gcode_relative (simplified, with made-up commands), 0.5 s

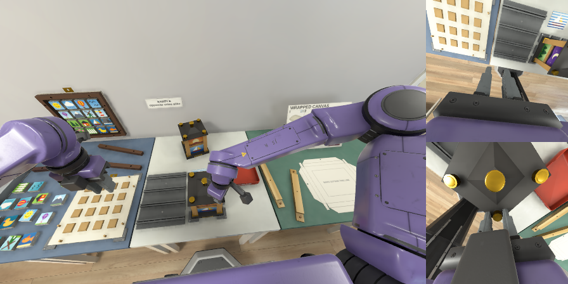R 330 -58 183, 0 0 -100, 79 -61 0, 26. L 350 291 302, 0 0 -100, 1 -100 0, 26. Base. Camera 129 -8 704, 67 -8 -74, -11 -99 0

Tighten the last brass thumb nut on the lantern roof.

T1 G91 G1 X0.0 Y-0.9 Z-0.1 A-0.1 B0.2 C0.0 S15.0
